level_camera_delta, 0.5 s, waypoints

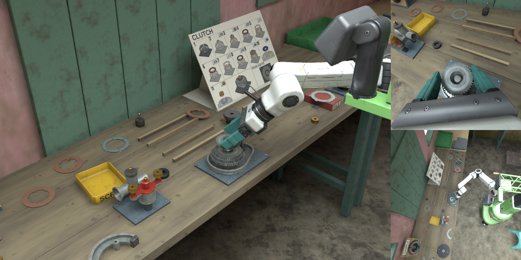R 85 699 1081, -70 71 12, 18 0 98, 72. Base. Camera 1625, -1 53 85, 100 2 0

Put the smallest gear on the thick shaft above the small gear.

R501506500500500500490 B500500500
